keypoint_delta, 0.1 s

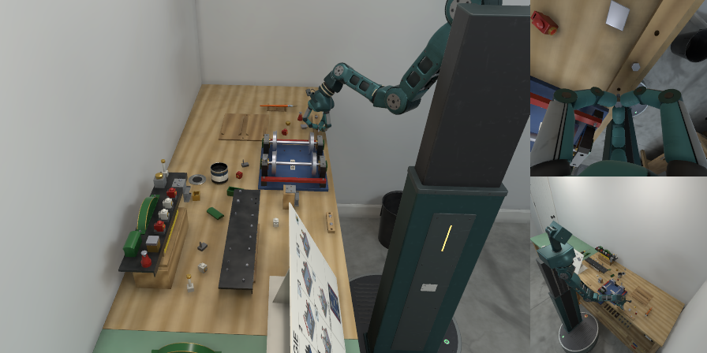R 220 806 1461, 0 100 0, 100 0 -3, 7, tips 0 -12 135, 10 6 136, -11 6 136. Base. Camera 854, 1 58 82, 100 -1 0

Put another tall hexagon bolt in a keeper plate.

R487453493507499500492500500t500504497i494496496m506496496 B500500500
